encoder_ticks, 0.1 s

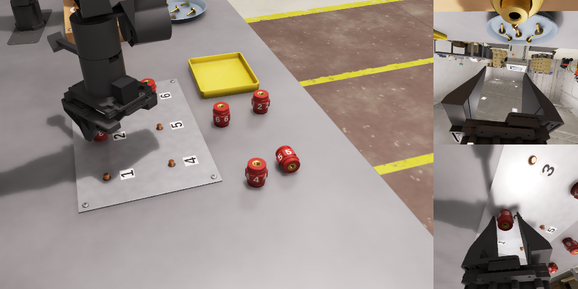R joints 19 0 126 53 90 64, 268 -185 27, 0 0 -100, 71 71 0, 43. L joints -1 -39 155 1 86 -6, 358 296 106, 89 -6 -46, 10 99 7, 75. Camera 395 -759 435, 8 78 -63, 99 -12 -2
2268,2051,3484,2657,3070,2779,43,2041,1609,3807,2064,3025,1975,75

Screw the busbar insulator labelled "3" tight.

2297,2087,3446,2658,3070,2520,43,2041,1609,3807,2064,3025,1975,75
